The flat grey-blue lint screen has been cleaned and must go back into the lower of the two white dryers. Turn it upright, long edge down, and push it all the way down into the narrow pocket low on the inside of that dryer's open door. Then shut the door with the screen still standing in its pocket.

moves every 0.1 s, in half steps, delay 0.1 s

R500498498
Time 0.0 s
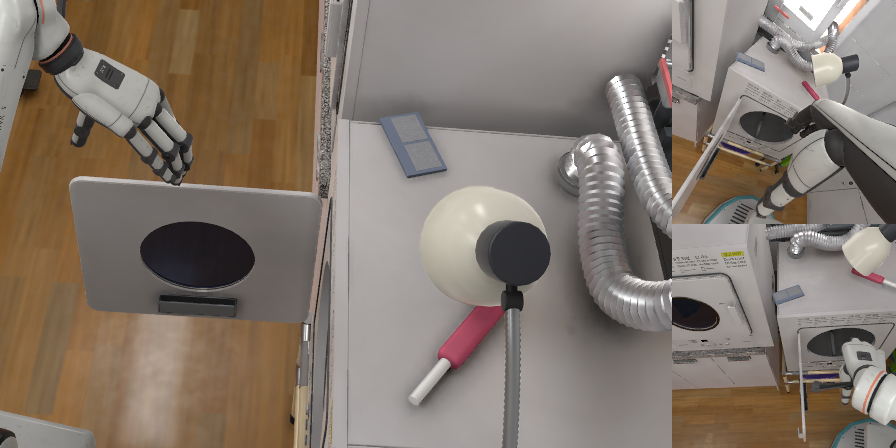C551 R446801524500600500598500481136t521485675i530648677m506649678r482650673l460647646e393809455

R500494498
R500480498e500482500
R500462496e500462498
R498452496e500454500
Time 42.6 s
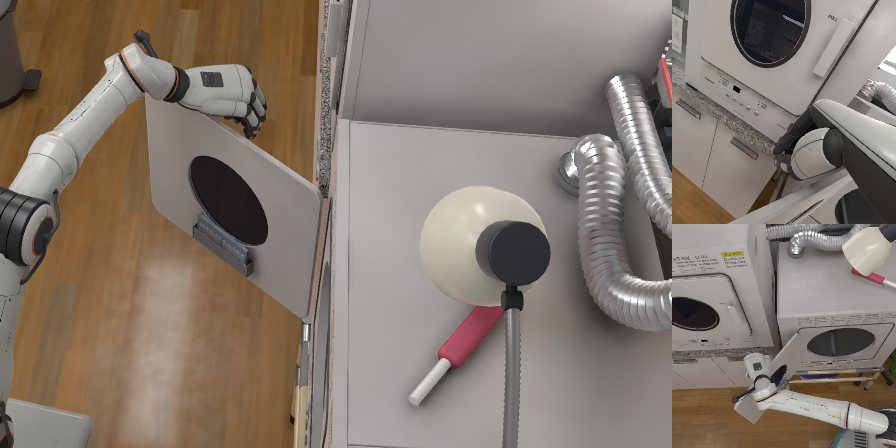C551 R482872616526593525594469516000t521559676i530574678m506572678r482574673l461577655e404812491

R447498435499516510500
R442496427499522512500
R439498417497528512500t501508498i499494498m500498499
R439498409497530510500t503522492i498487495m500495497l500498499
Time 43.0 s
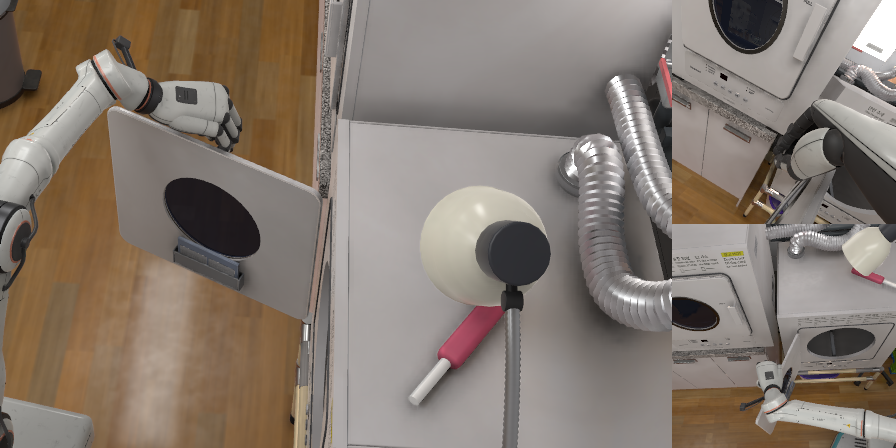C551 R470872600523595523597476501000t521559676i530574678m506572678r482574673l462577655e398805481

R446498405497528508500t505534484i498480491m501491495l500498499
R454498404498526506500t505534484i498479491
R458498400498526504500
R465500397496524500500
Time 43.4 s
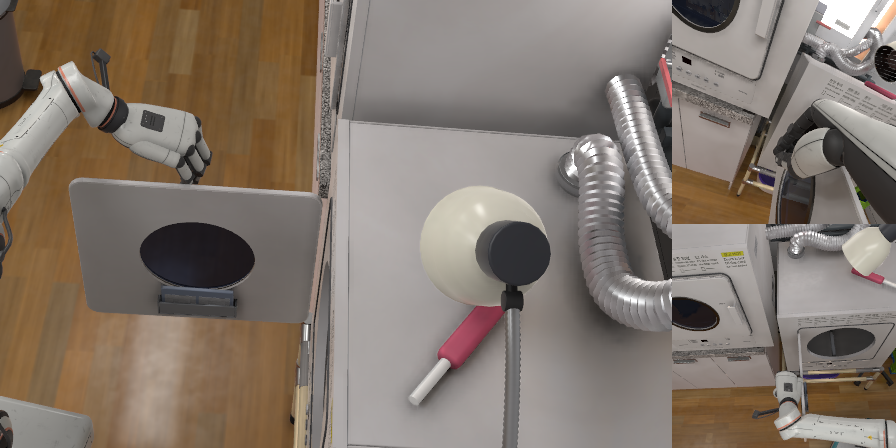C551 R459871580524595519596479482000t520563675i529574679m506572677r482574673l462576654e393799468

R471500393494522498500t506531485i499479491m500492496
R481500392494520498500t505524488i500483492m499494497
R489500391494520496500t503517492i501487495m499496498
R499500392494518496500t502509496i502492497m500499500l499501500
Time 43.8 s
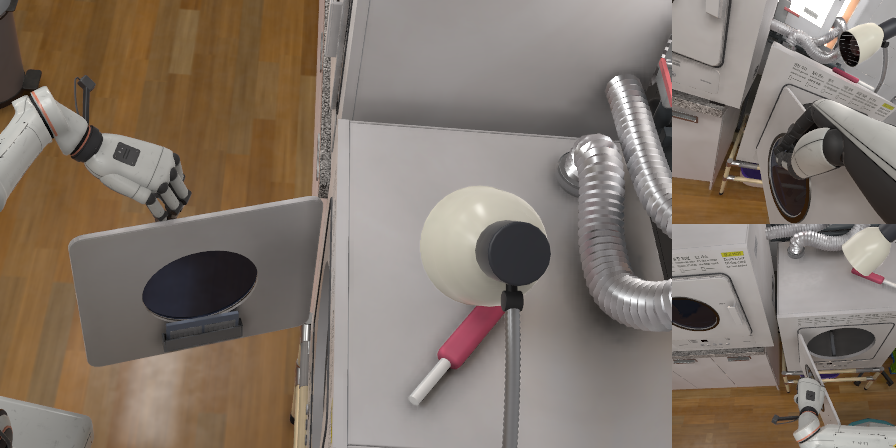C551 R455872557530594515592476469000t520563674i530574678m505571677r482574673l462575654e390795453

R507500392493516493500t501501499i501496499m500501501
R515500393493516491500t500495500i501500500m500502501l499502501
R523500398493516491500i499500500
R533500396491516491500
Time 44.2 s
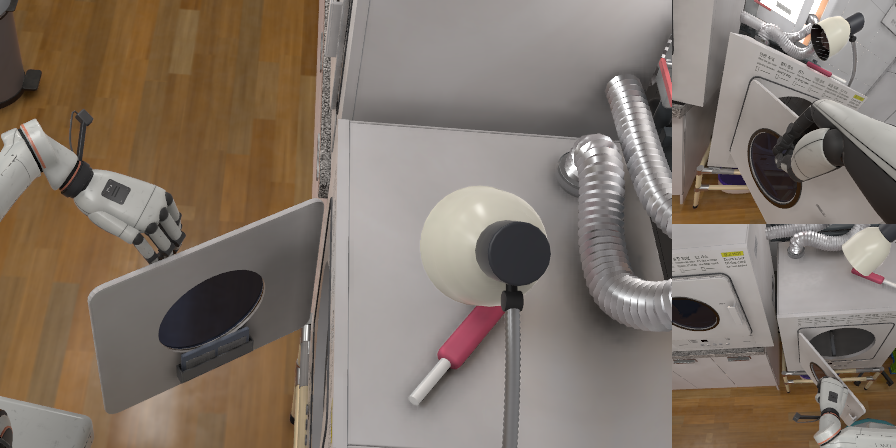C551 R458872534537593508586469460000t520558674i531574678m505573678r482574673l461577655e388794439

R539502399491514489500t501505498i499497499m500499499l500499500
R544502403491514487500t503520493i499489495m501495497
R552500406491514487500t505532486i498482492m501491496l501498499
R558502411489512487500t504524490i499486494m501493497
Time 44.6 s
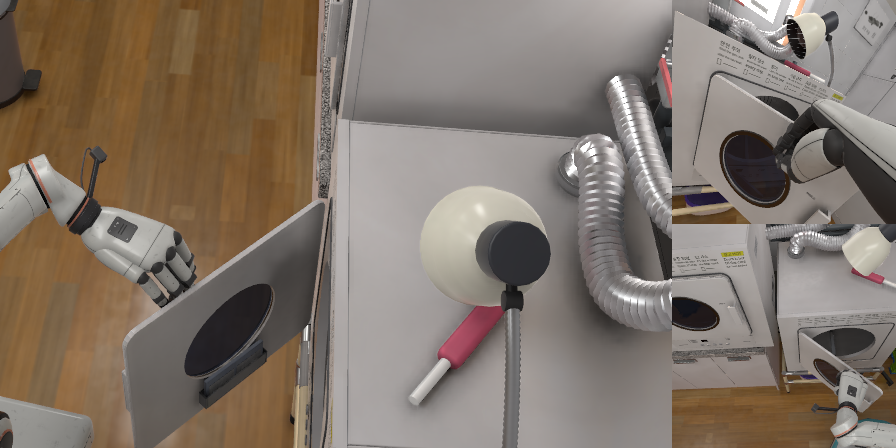C551 R468872513545589500579460454000t520563673i531573678m505572677r482573673l461576655e386795429

R562502413489512485500t503514494i499490496m500496498
R567502417489512485500t501506497i499494498m500498499l499501500
R571502422487512483500t500498500i498499500m500501500
R574502426488512481500t500493502i499502501m500502501
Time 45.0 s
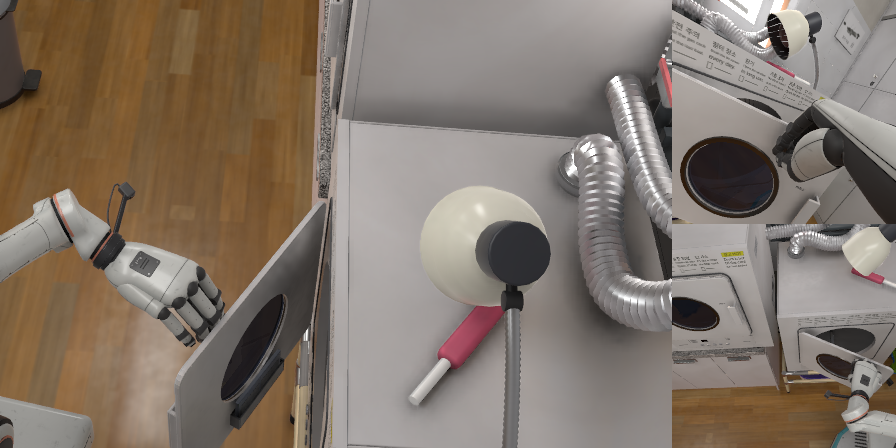C551 R482873494553584489571449451000t520562673i532574678m505572677r482574673l461576654e383795427

R578502432486512479500m500501501l500501501
R580504436486512479500t500496501
R579504442486512481500t501505498i499496498m501498499
R570504454485510483500t502520492i498489495m501495497l500499499
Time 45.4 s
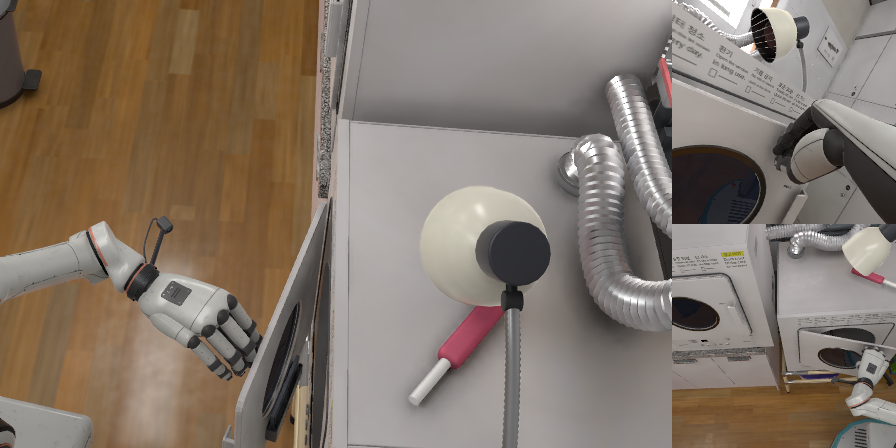C551 R500873480562575477559435452000t520558674i531574678m505573678r482574673l461577655e385794435

R557502467487506483500t504533486i498482492m501491495l500498499
R546502476491504485500t504529488i498484493
R538500479493504489500t503519492i498488495m500495497
R531500485493504491500t502509496i497492497m501497499
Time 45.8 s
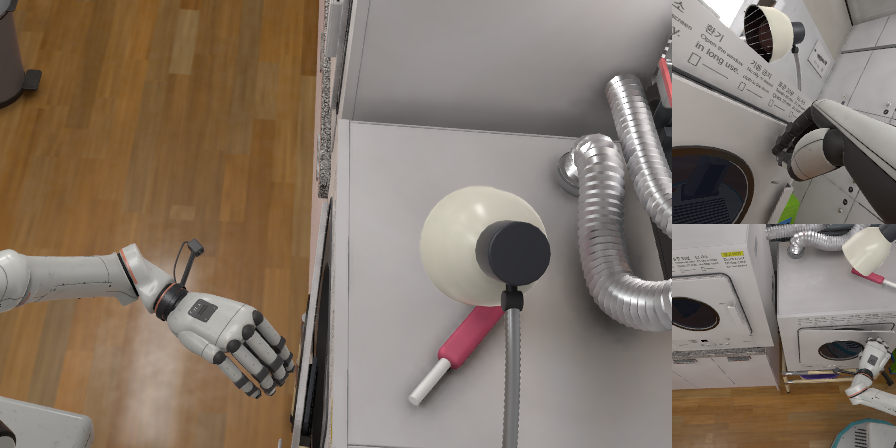C551 R510874474568567469552427455000t520565672i532573678m505572677r482574673l461575654e391794443

R527500488495504494500t501502499i498496499m500499500l500501500
R525500488497502494500t500494501i499500500m500501500
R525500490497502494500t500493501i500502501m500501500l500501501
R527502490l500501501
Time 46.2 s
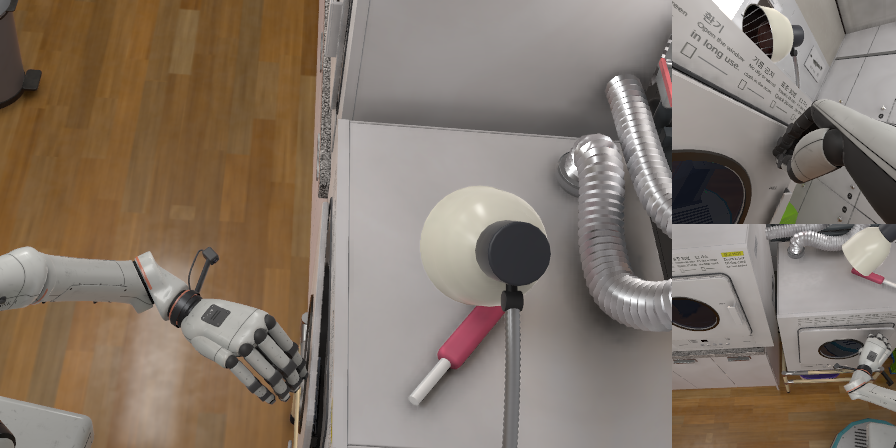C551 R515873472570563466548423457000t518558674i531569676m505573677r482574673l461576655e395795447

R531504491498502498500i501507503
R535504491t501500500
R537506493i502512504
R537506493
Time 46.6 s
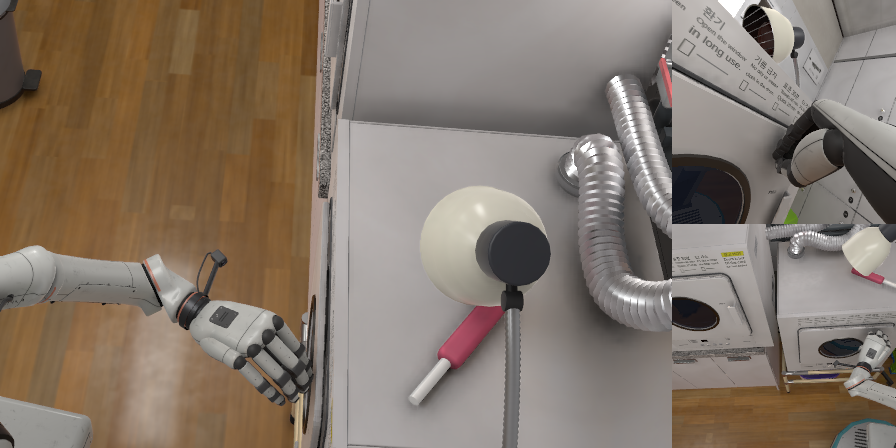C551 R519873471571562465547423457000t516553674i530563674m505573677r482574673l461577655e397795449

R535508495t502502499i503514505
R528508496
R526508498m500499500
hold
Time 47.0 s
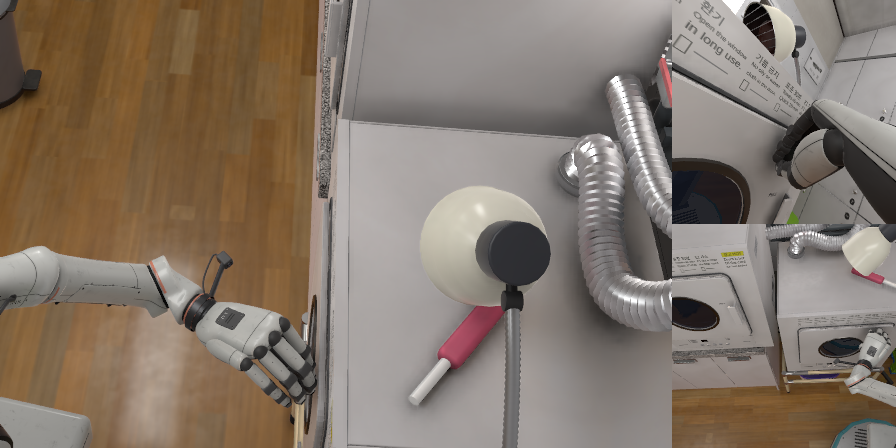C551 R521872471571562465547422458000t515549675i529558671m505572677r482574673l461577655e398795449

Rt503505499i504520508
hold
R522508500t503505499
R514504505
R501496512t503504500i505521509m500502501r500501500
R482484519t503492501i505531510m500513502r499512501l498511502
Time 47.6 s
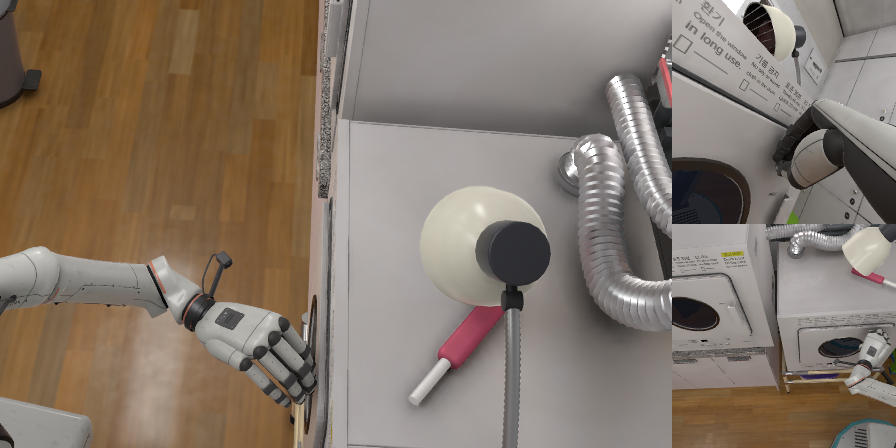C551 R520873471570562465547423457000t515551674i530561673m505572677r482574673l461577655e398795448

R464470525t502472501i506547509m500529502r500524501l497522502
R452466524t502463501i505552506m500533501r500538500l499536500
R446466524t502472500i503539501m500530499r501528499l501525499
R446468524t502487500i499525498r501516499l501515499
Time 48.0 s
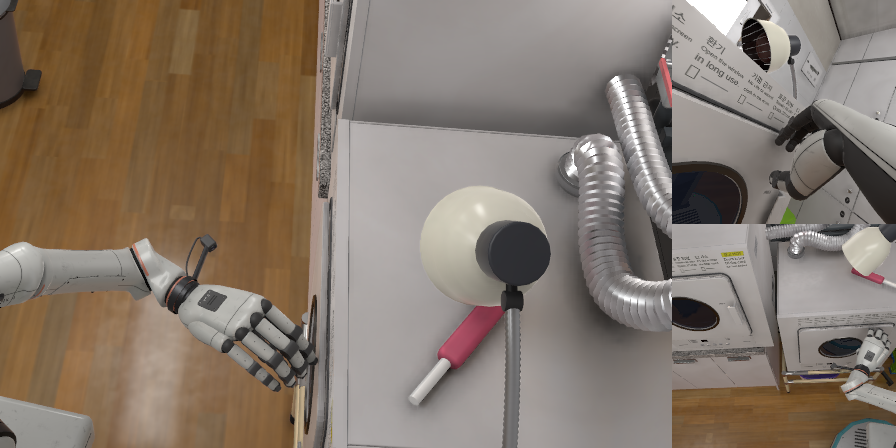C551 R510866477571561465546422457071t518518676i535613681m505607679r482609673l460610657e392794444

R450472520t502498500i495508497r500507499l501508498
R463478515i496500498
R475486508i498496500l501504499
R490494503t501501501i499496500
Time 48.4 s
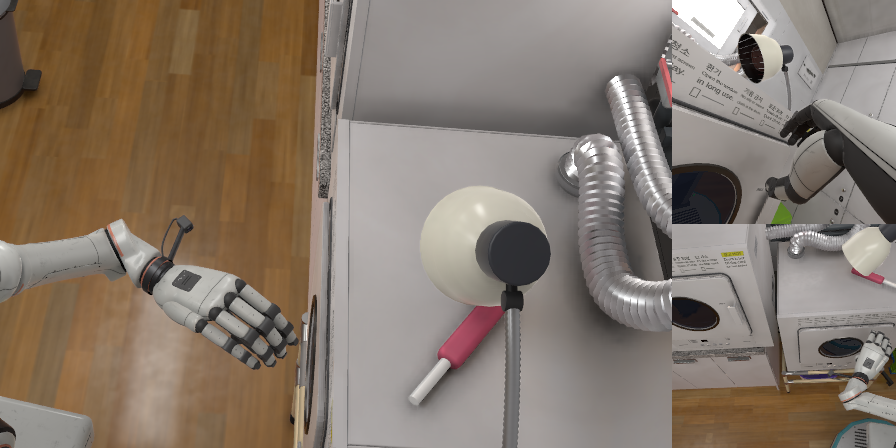C551 R502861481571561465546422457080t520515676i531618678m505615678r482616672l461618655e389794441

Rt501501501
R500500498
R498498498500500500500t500501500i500499500
R498498498t500501500
Rt500502500
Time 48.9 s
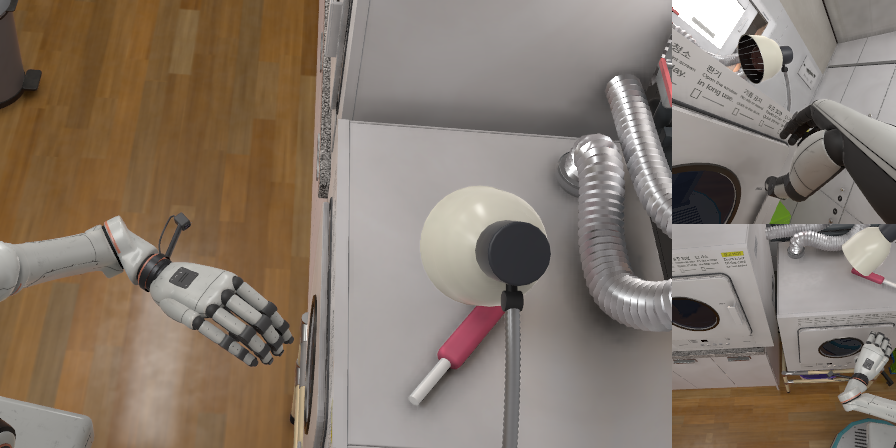C551 R501861481571561465546422457077t521517677i530616678m505615678r482616672l461618655e389794440

hold
R500500498
hold
hold
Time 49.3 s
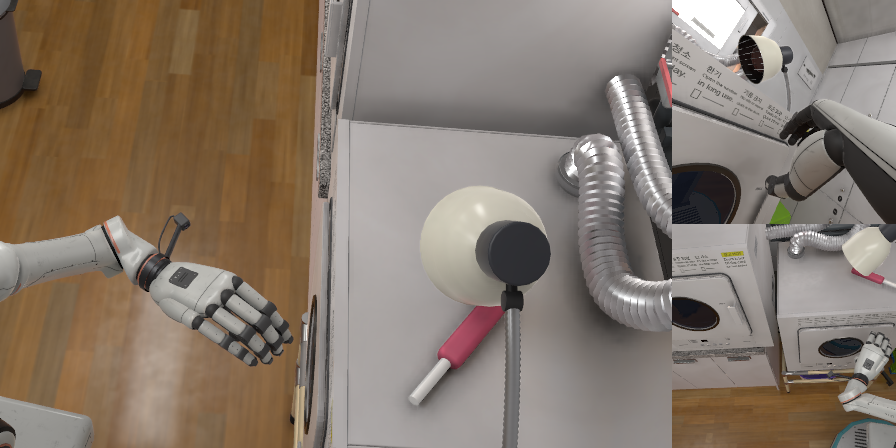C551 R502861481571562465546422457076t521518677i530615678m505615678r482616672l461618655e389794441

hold
hold
hold
hold
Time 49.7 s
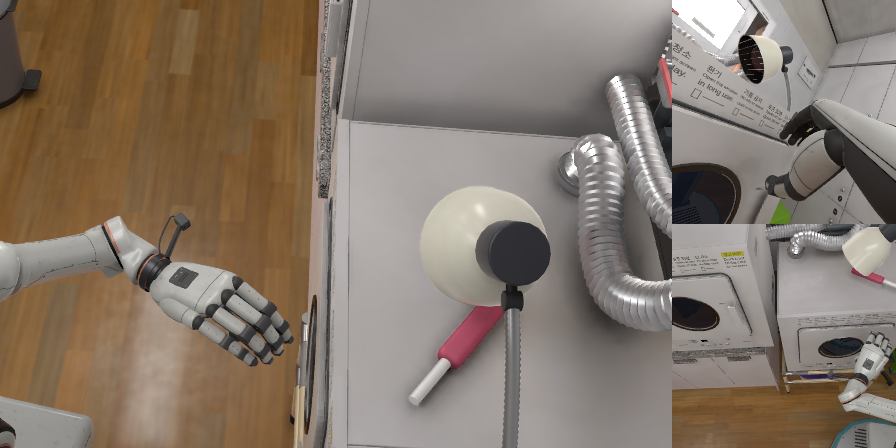C551 R502861481571562465546422457076t521518677i530615678m505615678r482616672l461618655e389794441

done
